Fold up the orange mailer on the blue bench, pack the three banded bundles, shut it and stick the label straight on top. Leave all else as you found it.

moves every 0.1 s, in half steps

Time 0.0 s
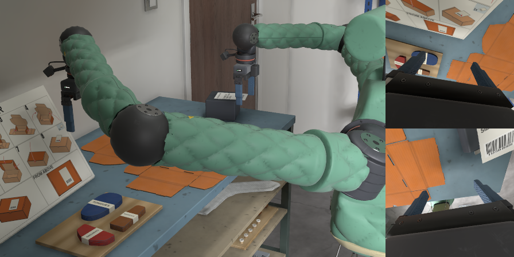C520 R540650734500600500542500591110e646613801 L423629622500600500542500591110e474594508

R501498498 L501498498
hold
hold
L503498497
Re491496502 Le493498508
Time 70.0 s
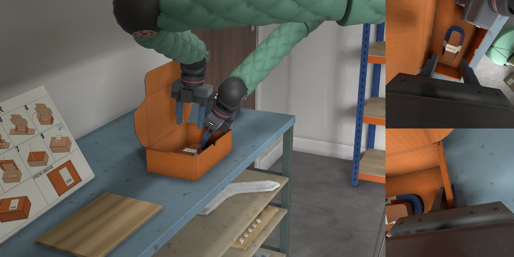C520 R504673693459587528546493589023e615564744 L493645657491599506591510461056e476538540

L502364480521476534500
L493368488517482532500
L474378505511496526500e504456480
L455386518504510520500e503450489
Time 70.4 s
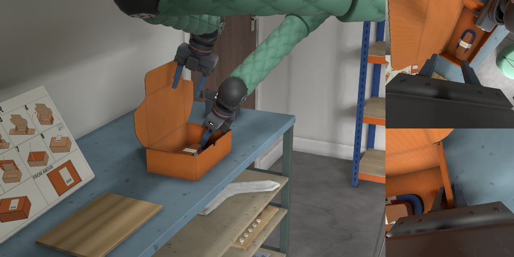C520 R504673693459587528546493589023e615564744 L489615655467593517589536473059e477527530

L443394529499520516500e504450501
L442408533494524513500
L455434526493520508500
L472458517496512505500
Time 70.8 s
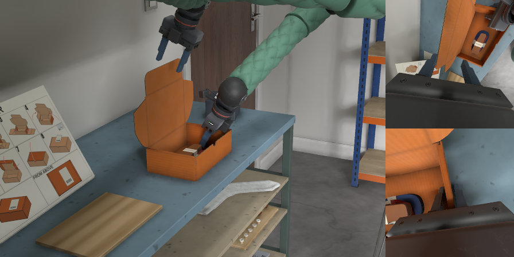C520 R504673693459587528546493589023e615564744 L478599660463591519582542460059e478518529

L488480507
L498492501499502502500
hold
hold
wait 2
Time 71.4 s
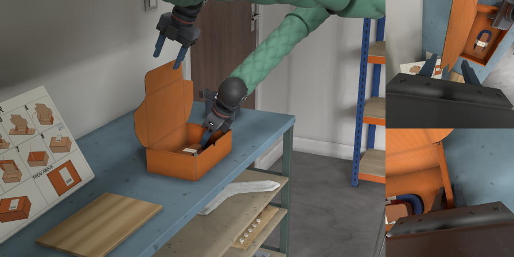C520 R504673693459587528546493589023e615564744 L477597661462591519581542459059e478517529

hold
L506498502
hold
hold
hold
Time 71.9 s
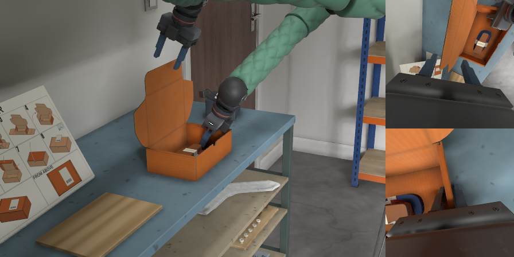C520 R504673693459587528546493589023e615564744 L477597661462591519581542459059e478517529

R499500502494500506493 L498512501
R496498501487500509484 L490528505
R495500503 L484546512
R499506504 L481552515e494522527
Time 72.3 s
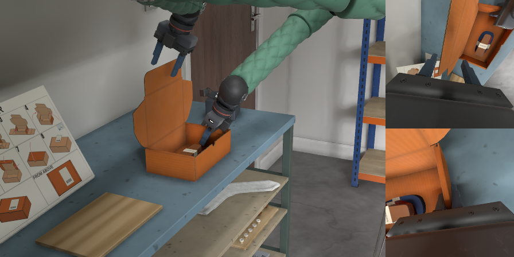C520 R503673693456587523546500589009e618566745 L474605663462591519581542458059e478520531

L480554511
L481546509500500500471
L490530505
R501506502499500502500
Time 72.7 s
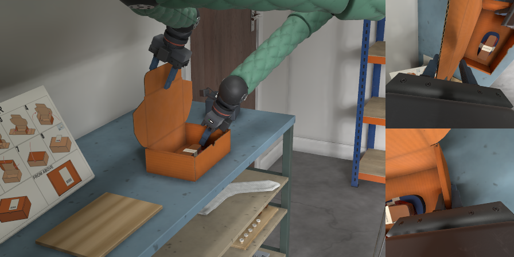C520 R503673693456587523546500589009e618566745 L471614664463591519581542458038e477524534

hold
hold
hold
L504496501500500500470
